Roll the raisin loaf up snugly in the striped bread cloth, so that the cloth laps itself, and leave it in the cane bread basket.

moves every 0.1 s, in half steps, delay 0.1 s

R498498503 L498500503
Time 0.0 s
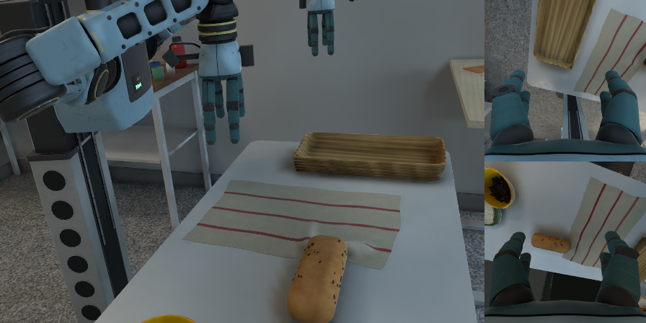C524 R489559427500600500507500600112t519434631i519566631m481566631r481434631e424528394 L545549534500600500493500400112t519566631i519434631m481434631r481566631e485507580

B502499495
B508495481
B515491463
B522487448
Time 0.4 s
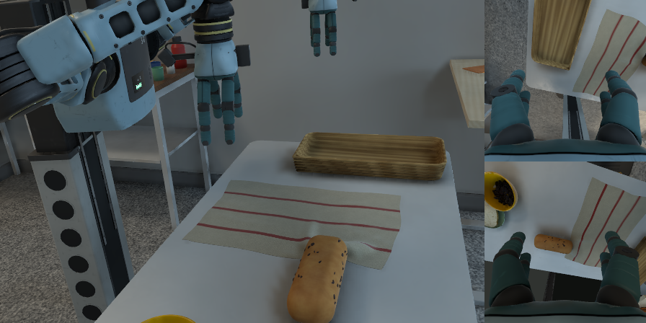C524 R486558421500600500512500599112t519434631i519566631m481566631r481434631e420527391 L548549525500600500488500401112t519566631i519434631m481434631r481566631e491508573

B525484439
L498498496 B526483437
B524484441
R492496504 B520487452
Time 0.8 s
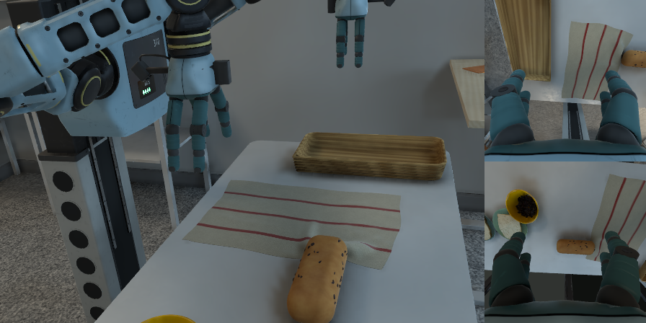C524 R478559399500600500530500595112t519434631i519566631m481566631r481434631e406528382 L557549489500600500470500404112t519566631i519434631m481434631r481566631e509507549

B513492468
B506497486
hold
hold
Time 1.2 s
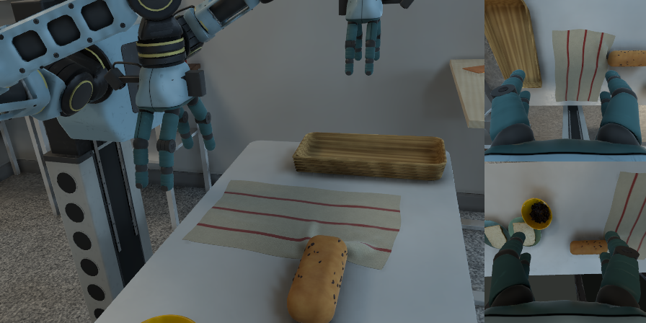C524 R473559393500600500535500594112t519434631i519566631m481566631r481434631e401528380 L558549478500600500465500406112t519566631i519434631m481434631r481566631e514507541

hold
hold
hold
hold
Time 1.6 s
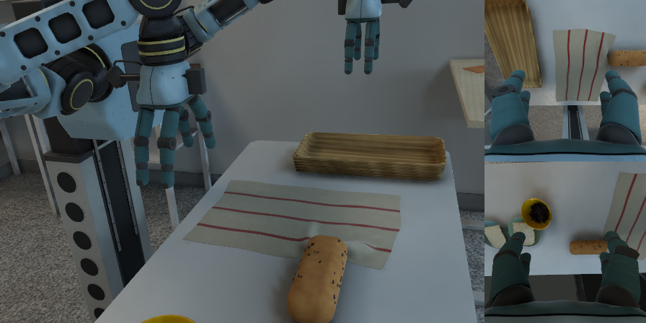C524 R473559393500600500535500594112t519434631i519566631m481566631r481434631e402528380 L558549478500600500465500406112t519566631i519434631m481434631r481566631e514507540

hold
hold
hold
hold
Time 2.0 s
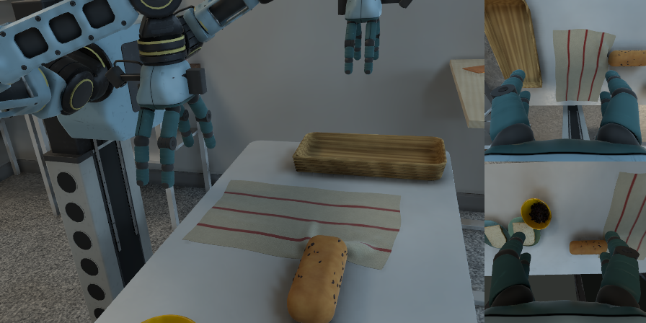C524 R473559393500600500535500594112t519434631i519566631m481566631r481434631e402528380 L558549479500600500465500406112t519566631i519434631m481434631r481566631e514507540

R514510505500488500500
R531522511500474500500
R554536517500458500500e544476499
R570546521498446499500e558468500
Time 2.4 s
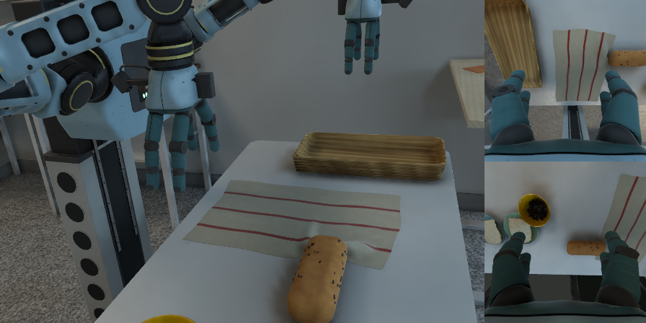C524 R478562394499600500523500597112t519434631i519566631m481566631r481434631e405525380 L558549479500600500465500406112t519566631i519434631m481434631r481566631e514507540

R581554523498438499500e571470502
R585558524499434497500e577476504
R584558525501434498500e582484507
R584558525501434498500
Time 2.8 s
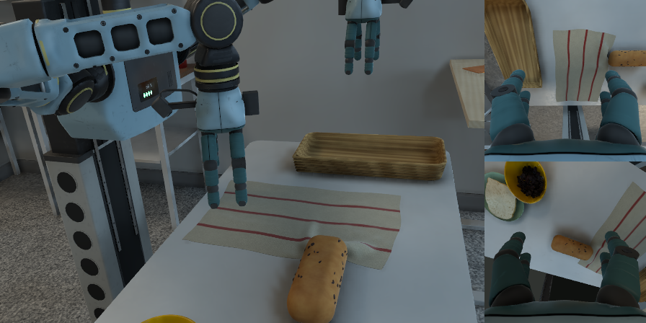C524 R493572398499600500485500599112t519434631i519566631m481566631r481434631e419520381 L558549479500600500465500406112t519566631i519434631m481434631r481566631e514507540

R584560525499434497500
R585564524501434496500
R581568523501434496500
R575572521499434497500
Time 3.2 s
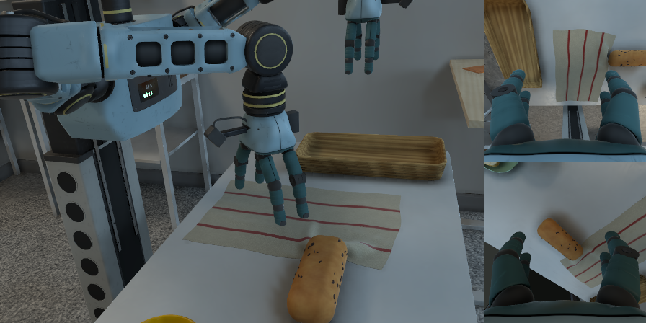C524 R508583402499600500447499585112t519434631i519566631m481566631r481434631e434520384 L558549479500600500465500406112t519566631i519434631m481434631r481566631e514507540

R565574518499434497500
R558576518499434497500
R549578514501436496500
R540576512501440496500
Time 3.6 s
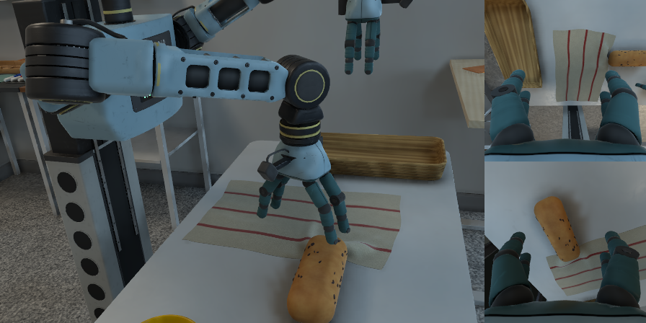C524 R519597404499600500418499558112t519434631i519566631m481566631r481434631e446525388 L558549479500600500465500406112t519566631i519434631m481434631r481566631e514507540

R529566510499448497500
R522554507499458497500
R511532505499474497500
hold
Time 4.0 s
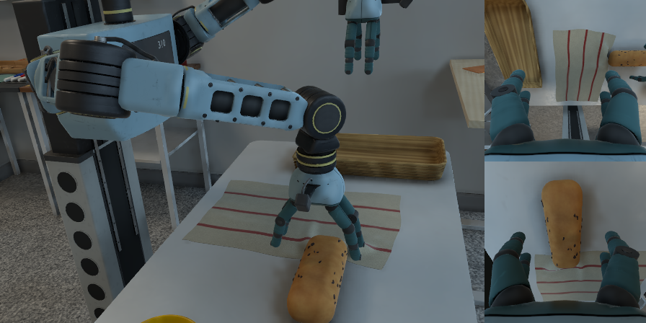C524 R523607406499600500406499534112t519434631i519566631m481566631r481434631e451530390 L558549479500600500465500406112t519566631i519434631m481434631r481566631e514507540

hold
hold
R499500502
Re508496506
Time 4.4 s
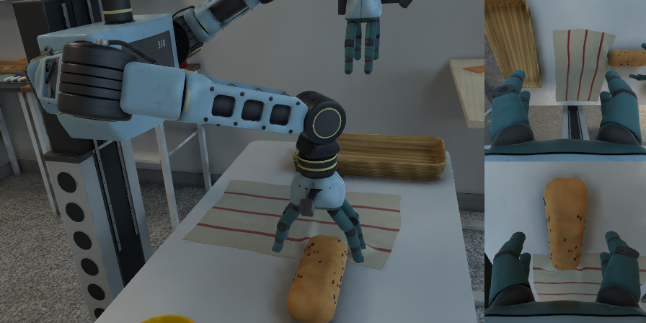C524 R523608406500600500405500533112t519434631i519566631m481566631r481434631e451530389 L558549479500600500465500406112t519566631i519434631m481434631r481566631e514507540

hold
hold
R498518503t500505500i500495500m500495500r500505500
R497540505
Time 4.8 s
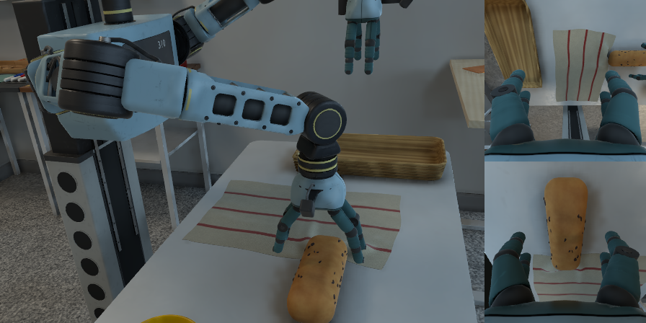C524 R524609406500600500406500533112t519435631i519565631m481565631r481435631e452529390 L558549479500600500465500406112t519566631i519434631m481434631r481566631e514507540

R497562505t500505500
R498570503t500504500i500496500m500496500r500504500
R498564503t500505500i500496500m500496500r500504500
R498550503498500499500i500496500m500496500r500504500
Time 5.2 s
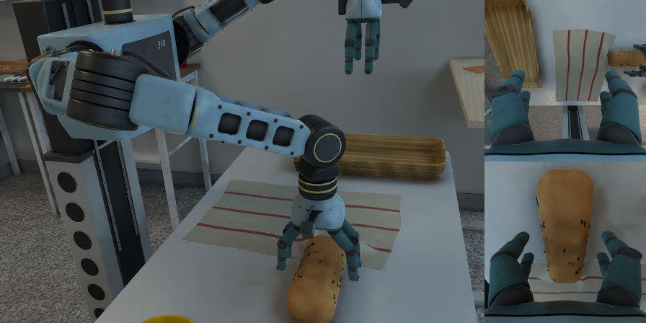C524 R523620406500600500406500533101t519442631i519559631m481559631r481441631e454534391 L558549479500600500465500406112t519566631i519434631m481434631r481566631e514507540

R497528501t500504500i500496500m500496500r500504500
R497512501t500504500i500496500m500496500r500504500
Rt500504500i500496500m500496500r500504500
Rt500504500i500496500m500496500r500504500
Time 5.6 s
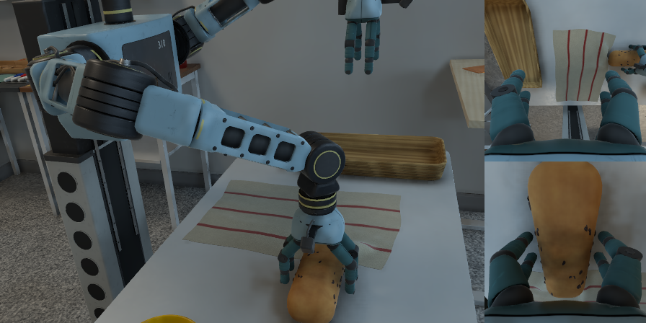C524 R523624406500600500406500533091t519447631i519554631m481554631r481446631e455536391 L558549479500600500465500406112t519566631i519434631m481434631r481566631e514507540

Rt500504500i500496500m500496500r500504500
Rt500504500i500496500m500496500r500504500
Rt500504500i500496500m500496500r500504500
Rt500504500i500496500m500496500r500504500
Rt500504500i500496500m500496500r500504500
Rt500504500i500496500m500496500r500504500
Rt500504500i500496500m500496500r500504500
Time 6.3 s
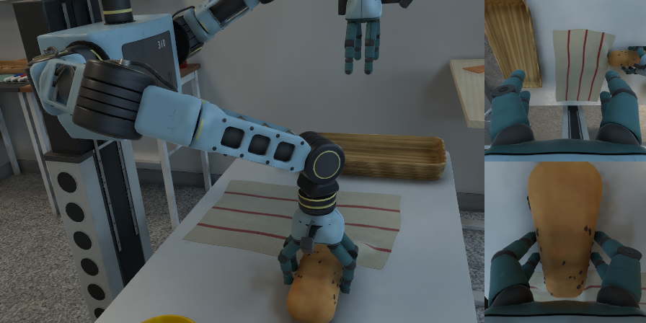C524 R523624406500600500406500533077t519454631i519548631m481548631r481452631e455536391 L558549479500600500465500406112t519566631i519434631m481434631r481566631e514507540

Rt500499500i500496500m500496500r500504500
Ri500496500m500496500r500504500
Rt500501500i500501500m500501500r500499500
Rt500505500i500495500m500495500r500505500
Rt500509500i500489500m500490500r500511500
Rm500489500
Rt500506500
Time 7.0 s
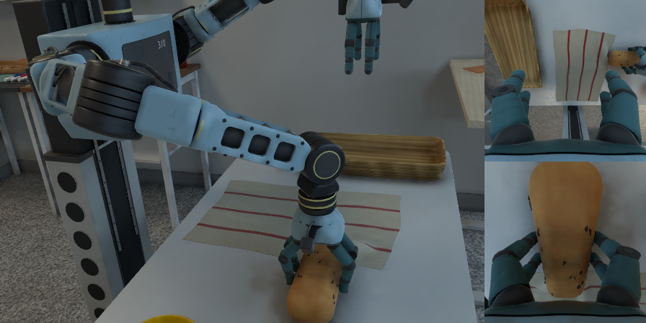C524 R523624406500600500406500533069t519458631i519543631m481543631r481458631e455536391 L558549479500600500465500406112t519566631i519434631m481434631r481566631e514507540

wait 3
R498498503
hold
Ri500494500
hold
Rm500495500
hold
hold
R498472503 L476516510500488500500t500488500i500512500m500512500r500488500
R499444504 L452538518500474500500
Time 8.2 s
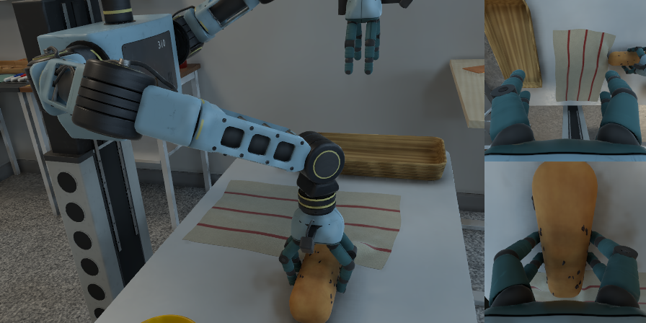C524 R523624406500600500406500533064t519460631i519540632m481540632r481460631e455536391 L558549479500600500465500406112t519566631i519434631m481434631r481566631e514507541

R498406513500502500500 L422562530500456500500t500489500i500511500m500511500r500489500
R499388531 L399578538500444500500t500489499i500510499m500510499r500490499
R499402567e504450512 L386590541499438502500t500489500i500511500m500511500r500489500
R501434602 L382594543499434502500t500489500i500511500m500511500r500489500
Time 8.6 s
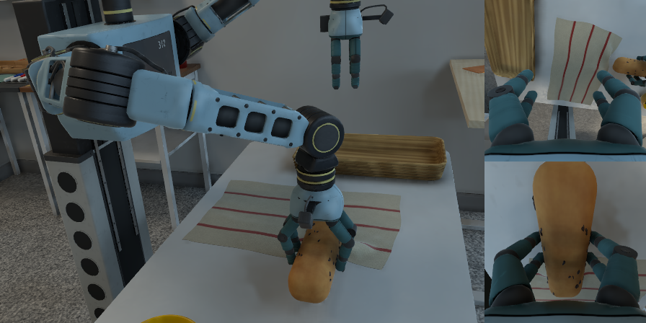C524 R523609409501600500406501534063t519460631i519539632m481540632r481460632e452528390 L545560483501600500491501400085t519550631i519448631m481448631r481552631e515505556

R502468629499502502500 L383596542499434502500t500488500i500512500m500512500r500488500e490486551
R503490639 L383596542499434502500t500488500i500511500m500511500r500489500e488484535
R500502643502502501500 L381594540499434502500t500488500i500511500m500511500r500489500e488484521
R499506644 L380594542501432503500t500495500i500512500m500512500r500488500e490486508
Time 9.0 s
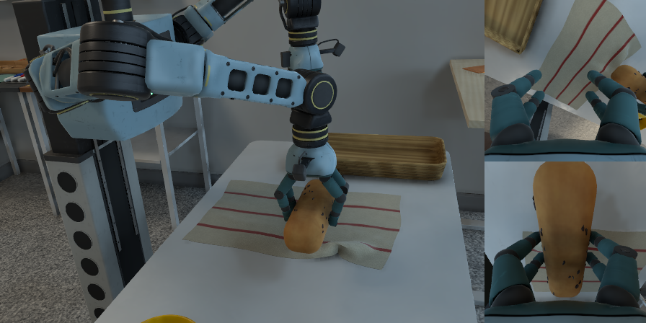C524 R524603431500600499406500535063t519460631i519539632m481539632r481460632e460524398 L525577490501600500530499405058t519536631i519461631m481461631r481539631e512502563

R499506644503502499500 L380594542501432503500t500495500i500505500m500505500r500495500e491486492
R499508641 L381596540501434503500t500496500i500505500m500505500r500495500e491484474
R499526630 L385598538499434502500t500496499i500505499m500505499r500495499e491484453
R499550613 L391602537499436502500t500489497i500517496m500517496r500483496e489486430
